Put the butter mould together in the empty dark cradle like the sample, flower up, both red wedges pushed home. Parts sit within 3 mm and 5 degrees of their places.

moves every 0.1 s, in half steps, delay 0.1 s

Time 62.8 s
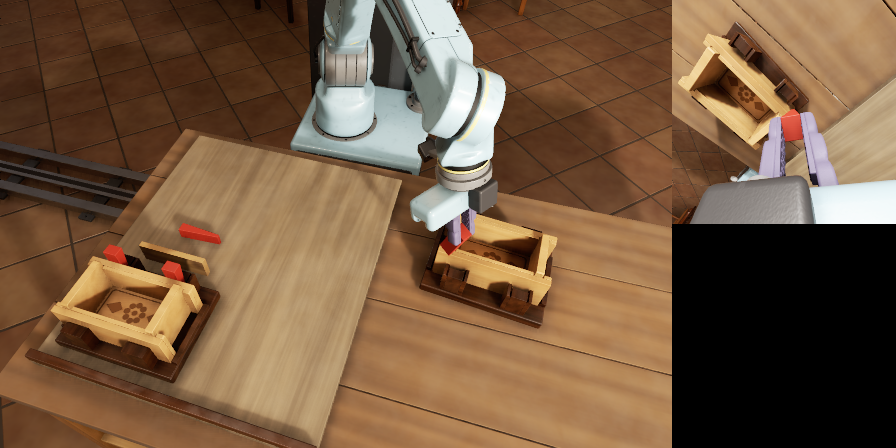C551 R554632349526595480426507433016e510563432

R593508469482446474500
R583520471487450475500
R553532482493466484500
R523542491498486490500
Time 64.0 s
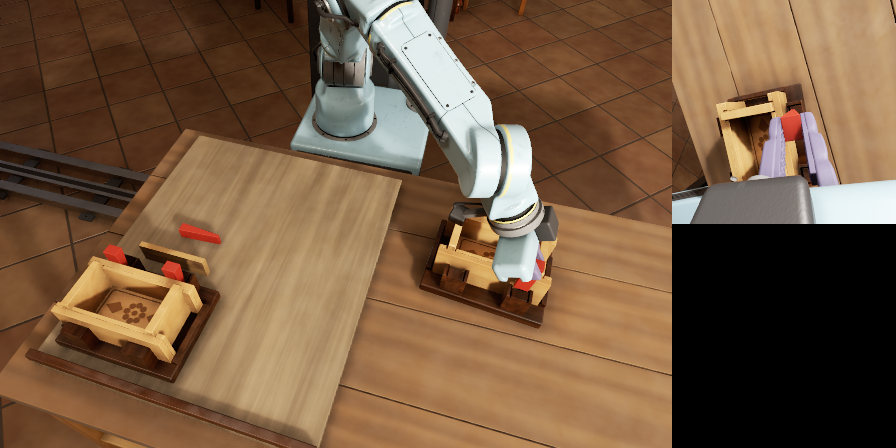C551 R575640344552584486463507407016e507574418

R503520505500498500500
R502522501
R500518500
R502512501
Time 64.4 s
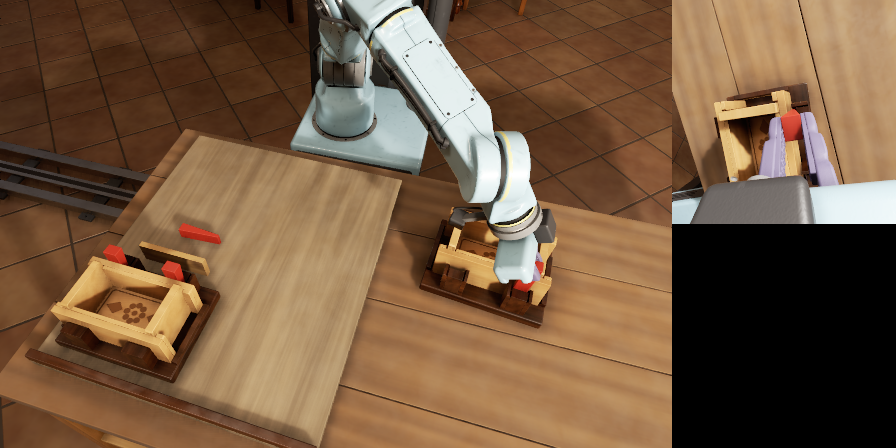C551 R576644345552584486464507407016e507575417

hold
hold
hold
R500508500
R500518500
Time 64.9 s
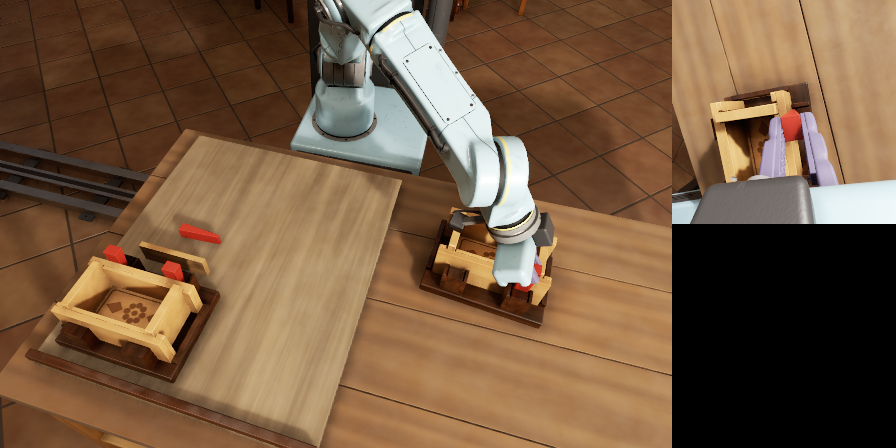C551 R576645345552584486464507407016e507575417

R502522501
R502520501
R502518501
R500516500
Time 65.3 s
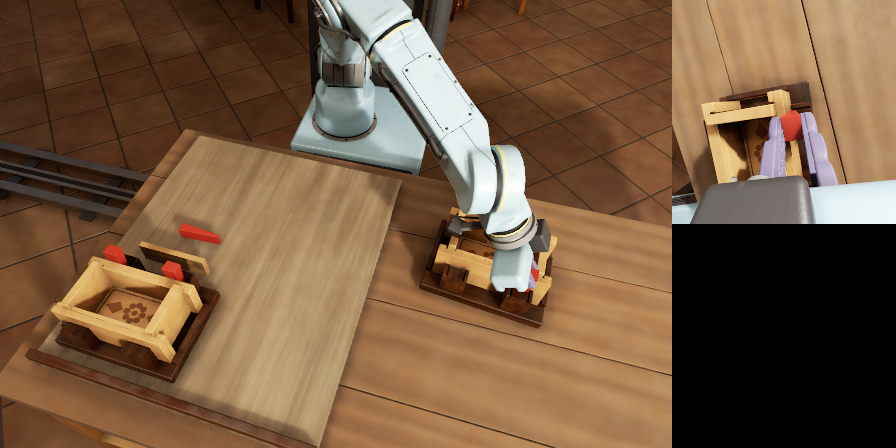C551 R577650345552584486464507407016e507576415

R500516500
R500518500500500500500
hold
hold
